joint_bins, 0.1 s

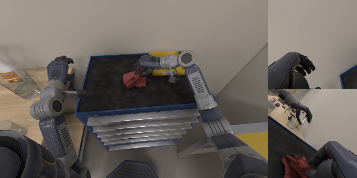R joints 18 53 -40 81 84 -70 -52, 541 42 276, 18 49 -85, 7 86 51, 3, tips 17 34 124, 22 53 126, 3 51 127, -13 47 122, -28 48 109. L joints 62 4 -33 130 21 -42 -13, 487 358 319, 79 21 -57, -55 -15 -82, 42, tips 15 -18 124, 21 -76 125, 4 -75 126, -13 -76 122, -28 -78 109. Torso joints 565. Base. Head 7 50. Camera 110 10 663, 64 8 -77, 12 -99 0

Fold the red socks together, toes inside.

133 118 130 130 131 131 122 0 128 128 128 128 128 128 128 128 128 128 128 128 128 128 128 128 128 128 128 128 128 127 113 128 128 128 128 128 128 128 128 128 128 128 128 128 128 128 128 128 128 128 128 128
